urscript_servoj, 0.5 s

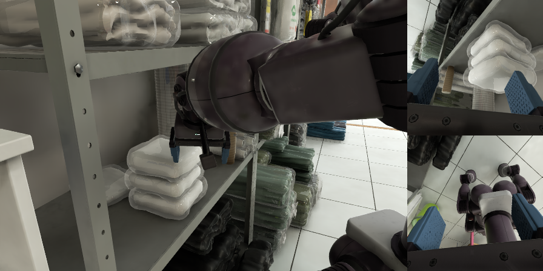R joints 100 31 -76 117 -95 88 -72, 455 68 316, -2 0 -100, 0 -100 0, 94. L joints -52 44 44 133 80 -56 -32, 244 527 234, 42 -14 -90, 35 94 2, 94. Torso joints 169. Camera -293 700 474, 89 -30 -33, -32 -95 -1
servoj([1.7470, 0.5356, -1.3275, 2.0493, -1.6628, 1.5419, -1.2622]) # right
rq_move(0) # right
servoj([-0.9093, 0.7595, 0.7629, 2.3265, 1.4034, -0.9758, -0.5665]) # left
rq_move(0) # left
set_torso([0.169])

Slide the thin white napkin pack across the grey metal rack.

servoj([1.7761, 0.5362, -1.2851, 2.0871, -1.6735, 1.5944, -1.2207]) # right
servoj([-0.9229, 0.7376, 0.7954, 2.3377, 1.4510, -0.9398, -0.6059]) # left
set_torso([0.155])
